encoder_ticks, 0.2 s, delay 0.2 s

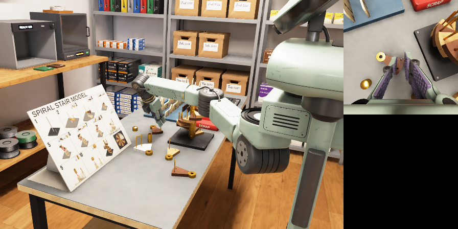R joints 52 95 -94 47 -114 95 97, 800 -451 68, -12 -49 -87, -97 24 0, 18. Torso joints 607. Base. Camera 112 755 604, 43 -84 -34, -88 -47 4
2642,3127,981,2581,754,3124,3155,18,607,0,0,2048

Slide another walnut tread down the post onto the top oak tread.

2647,3110,973,2573,747,3102,3151,18,607,0,0,2048
